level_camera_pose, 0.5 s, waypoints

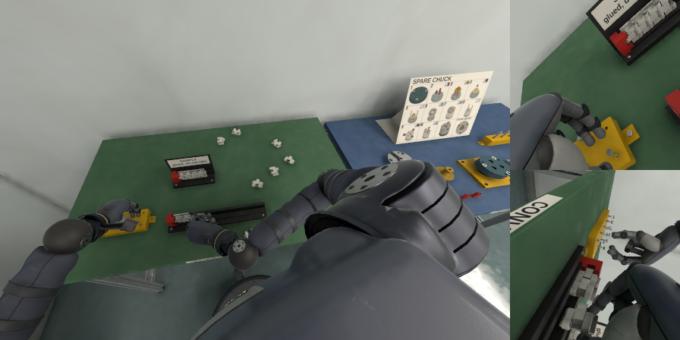R -174 587 238, -24 48 85, -97 -4 -25, 12, tips 16 26 124, 16 61 126, 6 44 65, -10 42 58, -22 41 53. L -393 585 227, -4 100 1, 16 2 -99, 26, tips 15 -26 125, 24 -68 126, 6 -67 125, -10 -40 66, -21 -39 59. Base. Head -39 54. Camera 650, 0 81 59, 100 0 0
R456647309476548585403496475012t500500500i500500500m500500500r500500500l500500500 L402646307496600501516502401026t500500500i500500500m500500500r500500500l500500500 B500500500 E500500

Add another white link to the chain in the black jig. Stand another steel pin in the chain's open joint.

R456647311473542586404495472000t500505499i501493498m501500501 L402646307495600501516502401026i500499500 E501500
